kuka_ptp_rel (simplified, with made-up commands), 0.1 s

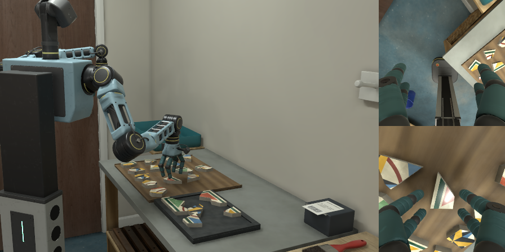R joints -29 27 26 121 -144 101 10, 281 -417 52, 0 0 -100, -96 27 0, 56, tips 19 -36 131, 19 36 130, -19 36 131, -19 -36 131. L joints 100 20 -87 79 -82 97 -30, 511 54 327, 0 0 -100, 0 -100 0, 112, tips 19 66 131, 19 -66 131, -19 -66 131, -19 66 131. Torso joints 832. Base. Camera -1296 -1051 636, 92 33 -22, 34 -94 2

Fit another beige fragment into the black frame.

R: PTP_REL {A1 -0.35, A2 0.34, A3 -0.79, A4 -1.33, A5 -0.11, A6 -1.81, A7 -0.01}
R: GRIP(56.5)
